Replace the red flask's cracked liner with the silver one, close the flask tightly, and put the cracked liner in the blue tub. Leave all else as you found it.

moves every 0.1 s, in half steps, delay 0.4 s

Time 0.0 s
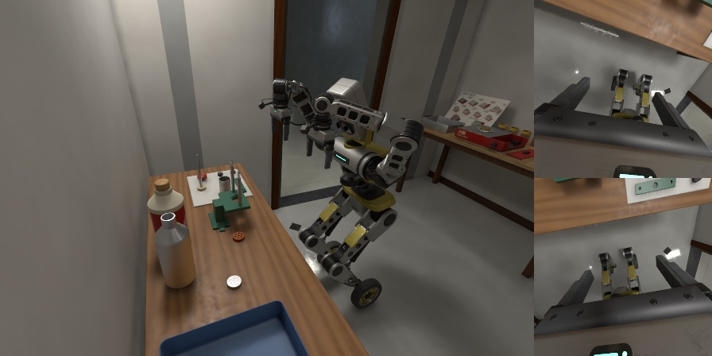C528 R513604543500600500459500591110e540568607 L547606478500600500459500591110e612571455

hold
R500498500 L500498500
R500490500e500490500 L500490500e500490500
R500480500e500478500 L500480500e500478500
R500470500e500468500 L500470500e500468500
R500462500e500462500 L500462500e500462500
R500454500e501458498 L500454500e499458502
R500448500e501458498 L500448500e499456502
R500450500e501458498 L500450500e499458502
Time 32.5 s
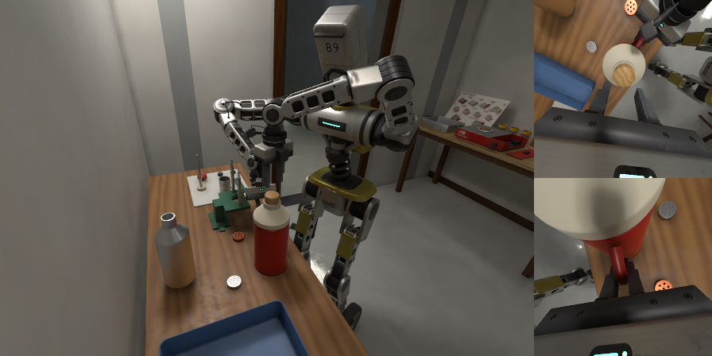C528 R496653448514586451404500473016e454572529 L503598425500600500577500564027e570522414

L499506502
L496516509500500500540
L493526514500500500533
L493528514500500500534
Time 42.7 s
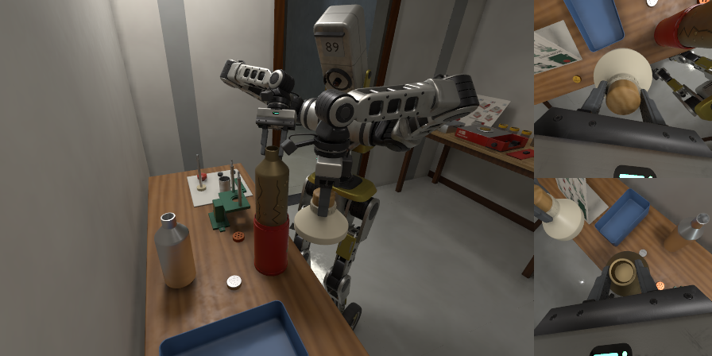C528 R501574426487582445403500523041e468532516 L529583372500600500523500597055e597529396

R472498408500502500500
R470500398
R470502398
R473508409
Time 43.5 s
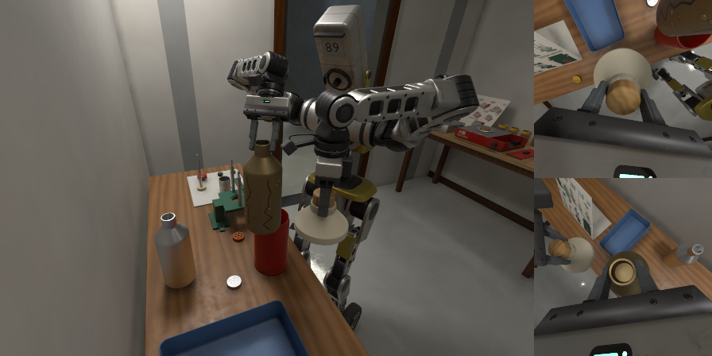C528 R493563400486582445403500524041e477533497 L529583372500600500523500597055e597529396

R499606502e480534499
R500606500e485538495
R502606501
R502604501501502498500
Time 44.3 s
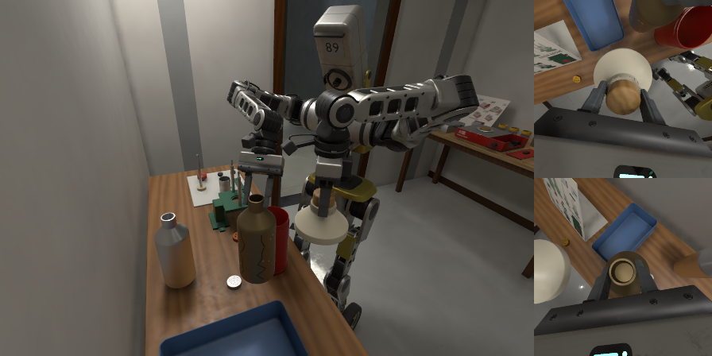C528 R490597389486582444403500524041e475548488 L529583372500600500523500597055e597529396

R499536502
R501528503
R501526503
R502514501
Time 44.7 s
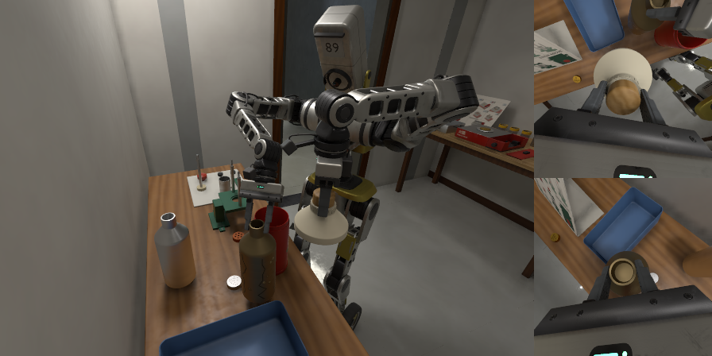C528 R490616388486582444403500525041e474557485 L529583372500600500523500597055e597529396

hold
hold
R500502500500500500531
hold
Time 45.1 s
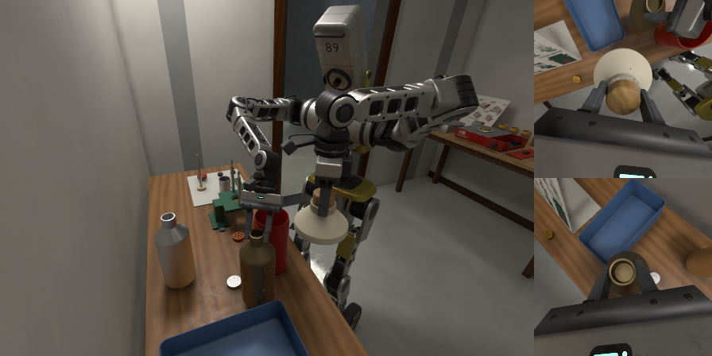C528 R490624388486582444403500525041e474560485 L529583372500600500523500597055e597529396

hold
hold
R502488505
R503462513
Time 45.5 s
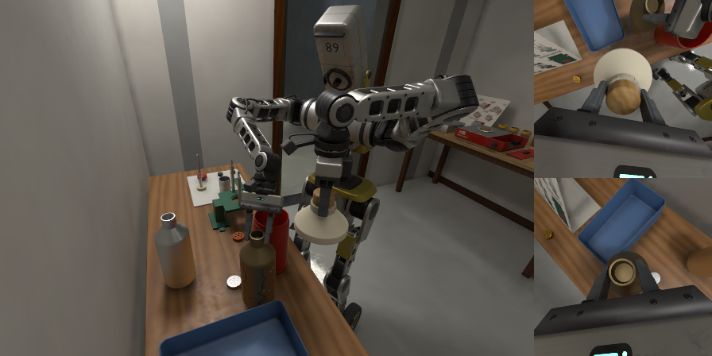C528 R490624388486582444403500525060e474560484 L529583372500600500523500597055e597529396

R496446518
R483450521500504500500
R457468524502510501500
R424484527502516501500
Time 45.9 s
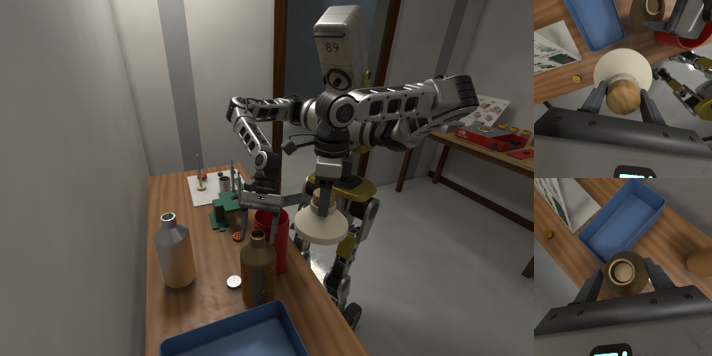C528 R491622389486582444403500525072e474560485 L529583372500600500523500597055e597529396

R401498529501518498500
R388502532501520498500
R386504533503522499500e477504533
R387502531502522501500e481504531
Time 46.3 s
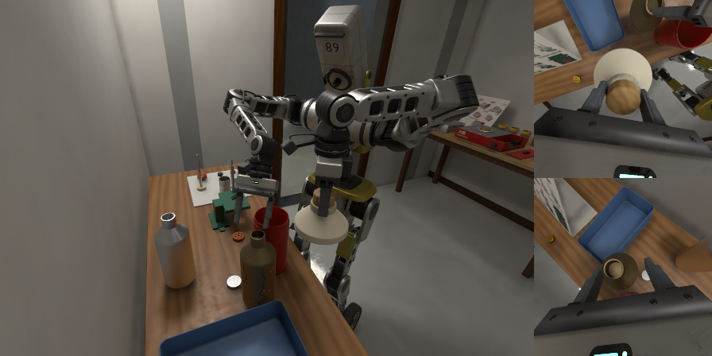C528 R484613394483582445404500530072e471554490 L529583372500600500523500597055e597529396

R387502531499522502500e482504531
R386502533500522500500
R388500532500522500500
R396502531499520502500
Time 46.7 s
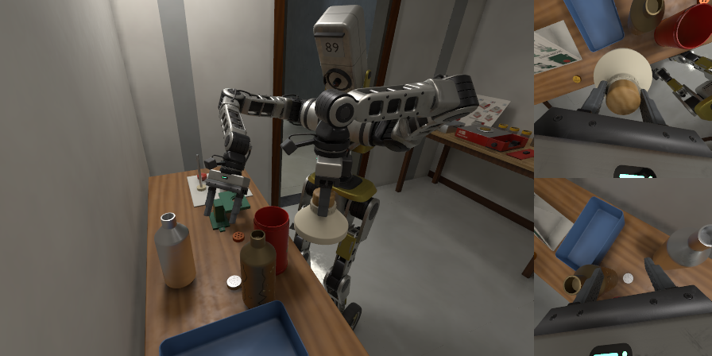C528 R461614401476583450410500544072e466555498 L529583372500600500523500597055e597529396

R409502527499518502500
R432502520499514502500
R459500511499508502500
hold
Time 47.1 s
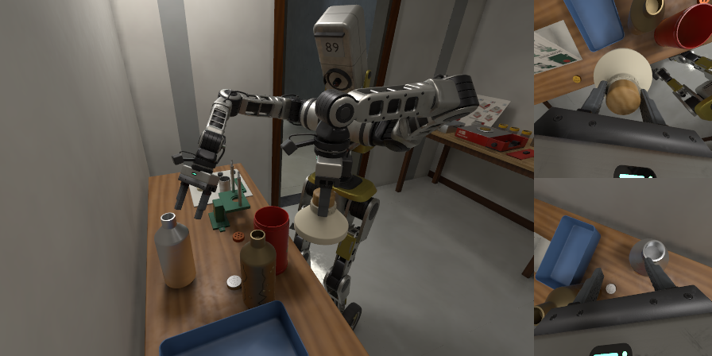C528 R437614407468583454418500557072e462557503 L529583372500600500523500597055e597529396

hold
hold
R500500500
R500502500
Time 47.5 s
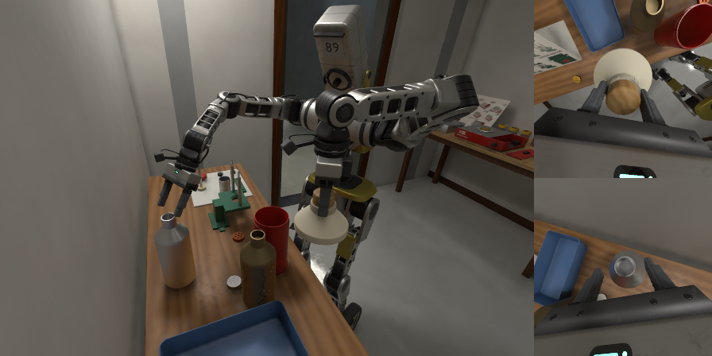C528 R424614411463582456423500564072e461559505 L529583372500600500523500597055e597529396

R495520496
R491540491
R489548490
R492540489
R495522496
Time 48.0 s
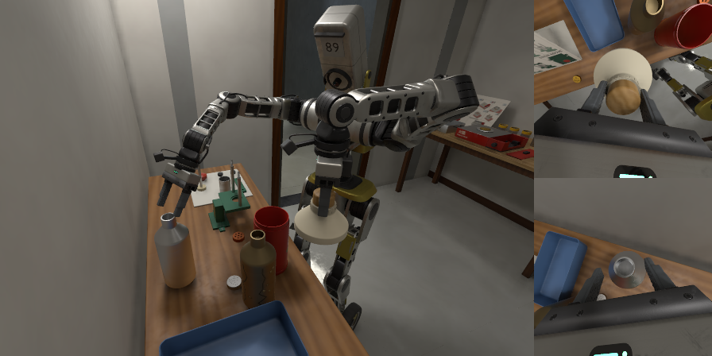C528 R424615411463582456423500564072e461560505 L529583372500600500523500597055e597529396

hold
R500500500
R500500500500500500460
R500500500500500500460
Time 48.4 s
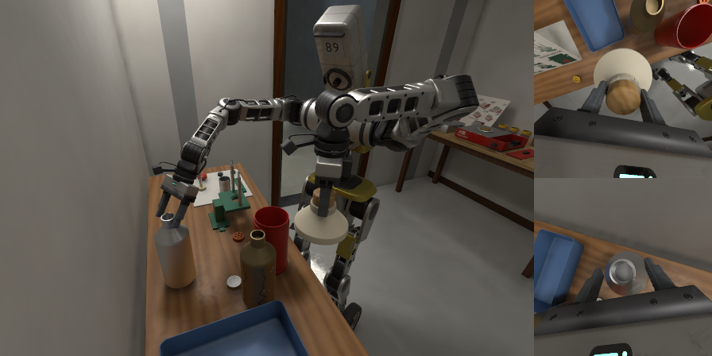C528 R422624409463582456423500564072e462565502 L529583372500600500523500597055e597529396

R500500500500500500460
R500500500500500500490
R500500500500500500490
R500500500500500500490
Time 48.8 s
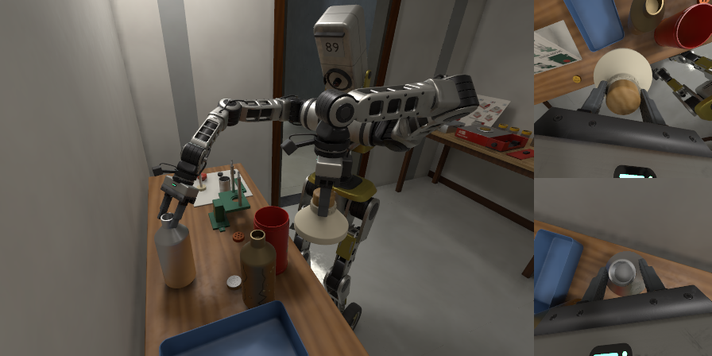C528 R422624409463582456423500564042e462565501 L529583372500600500523500597055e597529396

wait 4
R502472501
R506442501
R517416502498496499500
R532414507498490499500
R551412509500486500500
R567418513501482498500
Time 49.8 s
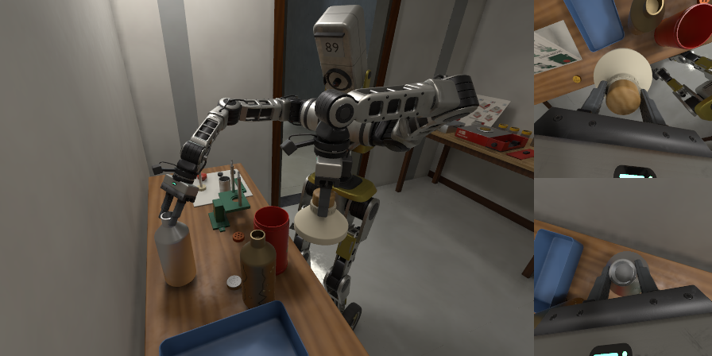C528 R423621409463582457423499564041e462565501 L528583372500600500523500597055e597529396

R576418513500478500500
R577420516500476500500e502454532
R580420515500478500500e506454528
R579420516500478500500e507460526
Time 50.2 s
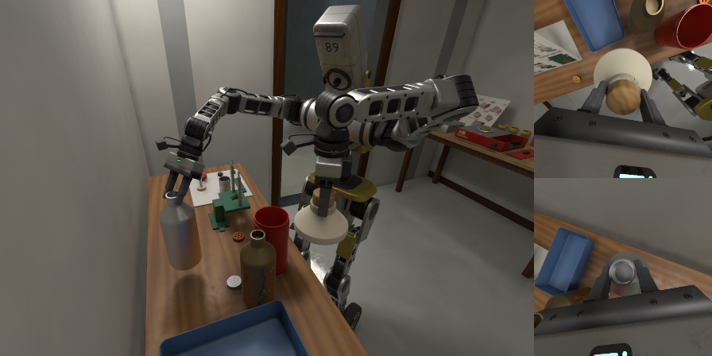C528 R431603411467583454418500558041e461556506 L529583372500600500523500597055e597529396

R580420515498478499500e507464521
R578420514498478499500e508468520
R580424515497478501500e510468516
R582430516497480501500e513468515
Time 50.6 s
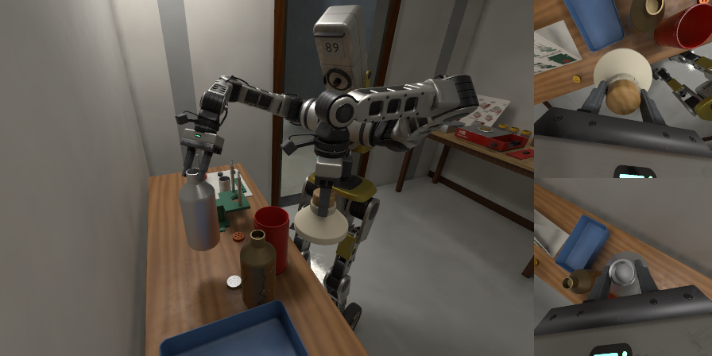C528 R448586414475583450410500544041e462546513 L529583372500600500523500597055e597529396

R581450517497486501500
R582472518500492500500
R585490517500496500500
R589496519
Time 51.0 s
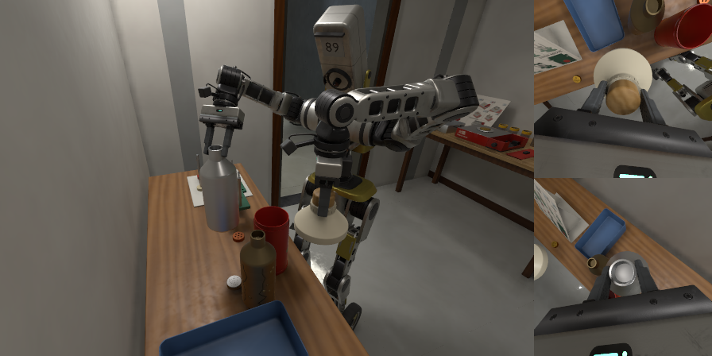C528 R464570417484582446404500529041e464539517 L529583372500600500523500597055e597529396

R590500520
R586500520e521472494
R574500516e521474493
R556498512e517480493
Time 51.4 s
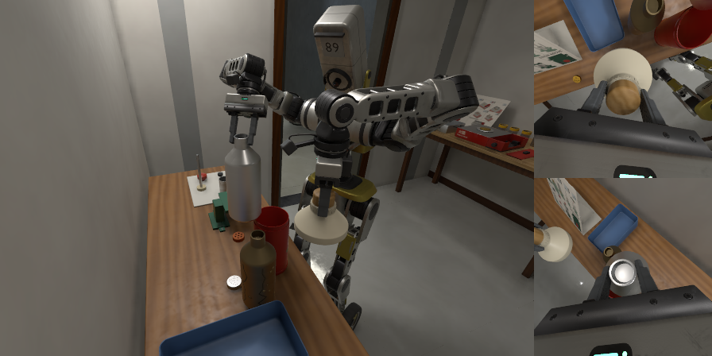C528 R482565421487582445403500523041e466534518 L529583372500600500523500597055e597529396

R531498509
hold
hold
hold
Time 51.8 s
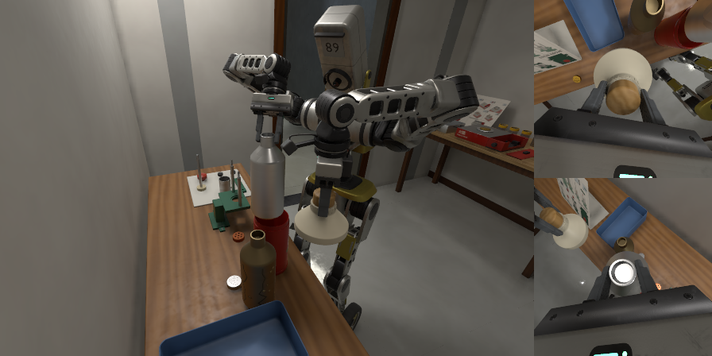C528 R499565424487582445403500523041e470528517 L529583372500600500523500597055e597529396

R501514498
R503530499
R502540501
R499542502
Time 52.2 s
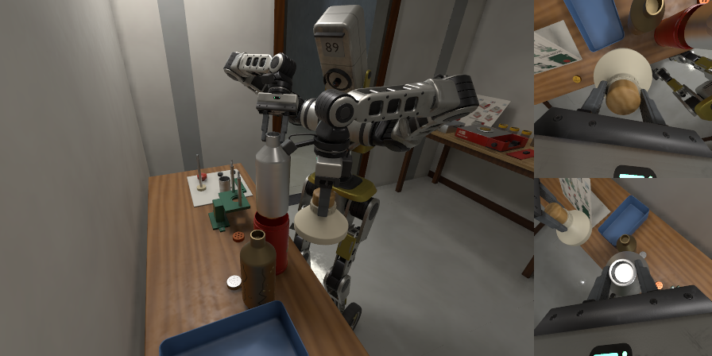C528 R502565425487582445403500523041e471527517 L529583372500600500523500597055e597529396

R499558502
R501576503e489520490
R502588501e489524486
R502594501e489530481
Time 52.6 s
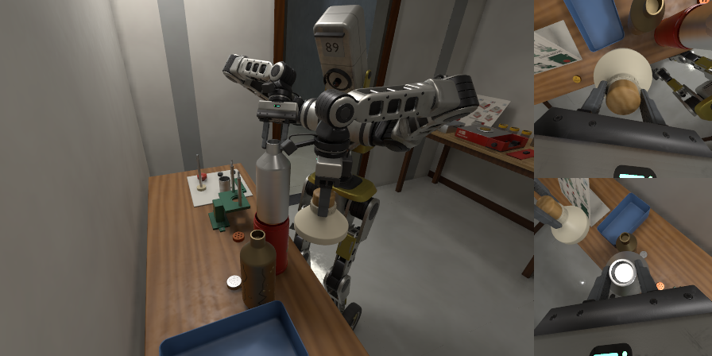C528 R502572425487582444403500523041e470529516 L529583372500600500523500597055e597529396

R502596501e489536477
R500596500e488540474
R502596501e489542472
R501594503e491544473
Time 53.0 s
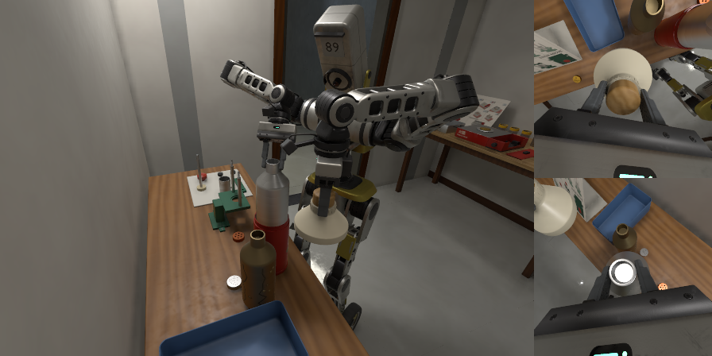C528 R502589425486582444403500524041e468533514 L529583372500600500523500597055e597529396

R501576503
R502556501
R502538501
R502524501
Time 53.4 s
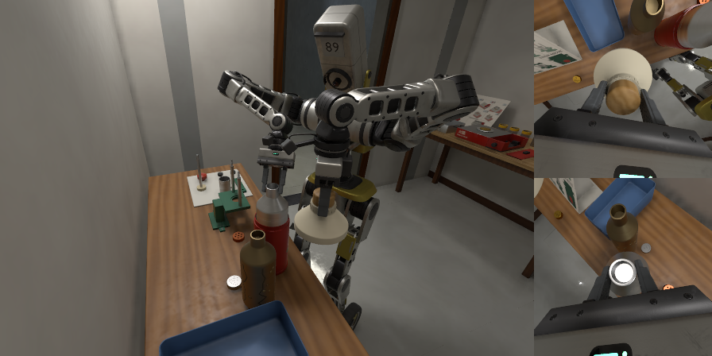C528 R502610425486582444403500523041e465542509 L529583372500600500523500597055e597529396

R499512502
hold
hold
hold
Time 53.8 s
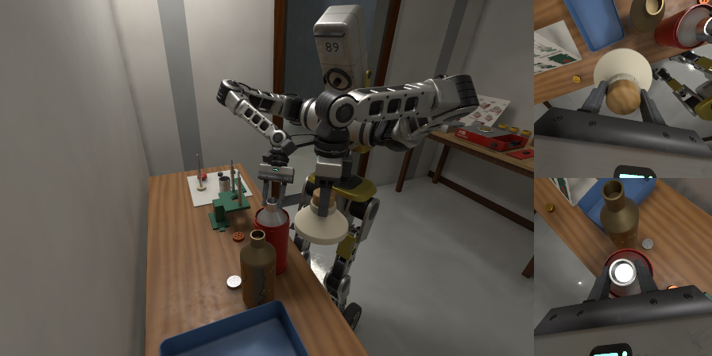C528 R502622425486582444403500523041e464549505 L529583372500600500523500597055e597529396

R501500498500500500531
hold
hold
hold
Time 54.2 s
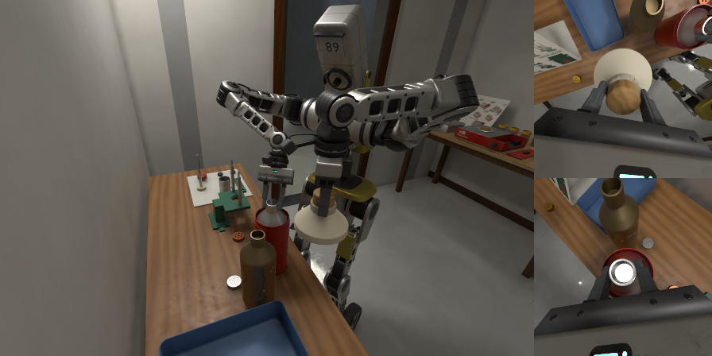C528 R502622425487582444403500523041e464550505 L529583372500600500523500597055e597529396

R501496503
R502474510
R502450519500500500493
R498448532502496501500
R493460546504490502479
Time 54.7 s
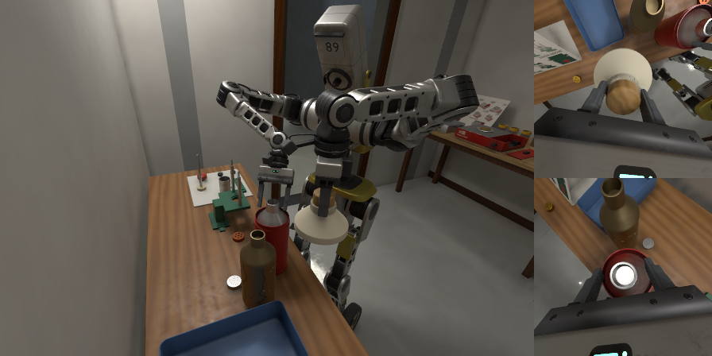C528 R502622425487582444403500523072e464550504 L529583372500600500523500597055e597529396

R483486565506478501500
R476514582507468499500
R475554579507464499500e473532591
R481582566507464499500
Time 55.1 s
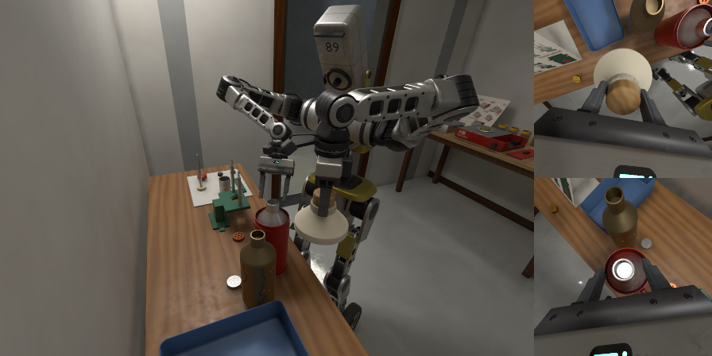C528 R502614429487582444403500522065e463545510 L529583372500600500523500597055e597529396

R487596554507464499500
R488594547505466498500
R490576539503472499500
R492554530502480501500
